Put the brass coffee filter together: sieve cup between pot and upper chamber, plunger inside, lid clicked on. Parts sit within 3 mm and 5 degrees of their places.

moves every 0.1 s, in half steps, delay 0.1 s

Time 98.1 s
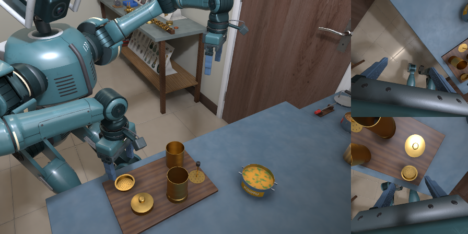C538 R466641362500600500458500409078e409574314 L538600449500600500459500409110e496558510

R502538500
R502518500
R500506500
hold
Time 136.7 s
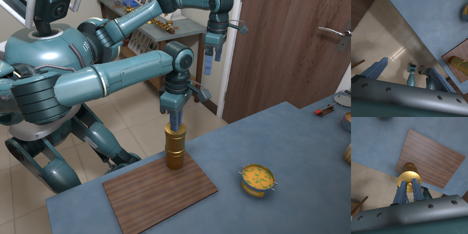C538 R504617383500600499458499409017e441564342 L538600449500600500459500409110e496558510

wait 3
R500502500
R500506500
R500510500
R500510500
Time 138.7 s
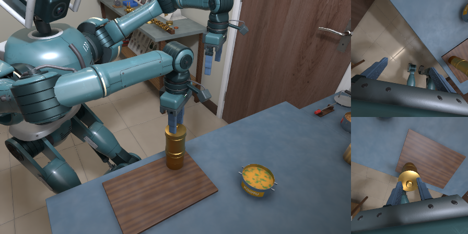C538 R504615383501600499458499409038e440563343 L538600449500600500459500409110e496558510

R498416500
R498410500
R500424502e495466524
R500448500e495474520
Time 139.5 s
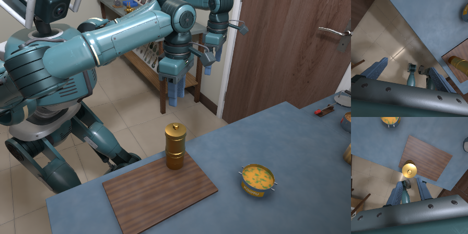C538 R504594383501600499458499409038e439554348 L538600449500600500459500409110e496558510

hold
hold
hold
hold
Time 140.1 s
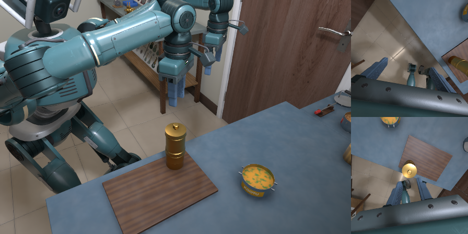C538 R504594383501600499458499409038e439554348 L538600449500600500459500409110e496558510

done
